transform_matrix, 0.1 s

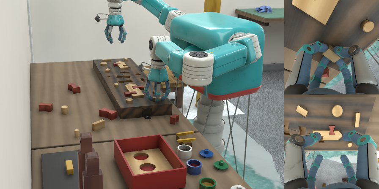R 340 -384 183, -1 0 -100, -79 -61 1, 60, tips 0 -36 123, 36 0 123, 0 37 124, -37 0 124. L 339 115 58, 2 2 -100, -34 -94 -3, 12, tips 0 13 121, 19 0 122, 0 -12 122, -19 0 122. Base. Camera 938 1355 599, -37 -86 -36, -92 39 3
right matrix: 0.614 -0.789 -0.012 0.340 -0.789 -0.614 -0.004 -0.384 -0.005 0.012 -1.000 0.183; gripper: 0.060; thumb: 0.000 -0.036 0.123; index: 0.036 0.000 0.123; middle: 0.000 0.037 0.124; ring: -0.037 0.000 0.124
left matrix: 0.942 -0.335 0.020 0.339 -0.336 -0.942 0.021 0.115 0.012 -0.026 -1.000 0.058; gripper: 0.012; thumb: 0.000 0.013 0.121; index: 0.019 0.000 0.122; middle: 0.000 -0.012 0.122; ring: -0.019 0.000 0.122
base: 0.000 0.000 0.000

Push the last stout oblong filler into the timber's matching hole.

right matrix: 0.614 -0.789 -0.013 0.341 -0.789 -0.614 -0.004 -0.384 -0.005 0.012 -1.000 0.183; thumb: 0.000 -0.037 0.123; index: 0.037 0.000 0.124; middle: 0.000 0.037 0.123; ring: -0.037 0.000 0.123
left matrix: 0.942 -0.335 0.017 0.339 -0.336 -0.942 0.017 0.115 0.010 -0.022 -1.000 0.057; gripper: 0.005; thumb: 0.000 0.014 0.121; index: 0.020 0.000 0.122; middle: 0.000 -0.013 0.122; ring: -0.019 0.000 0.123
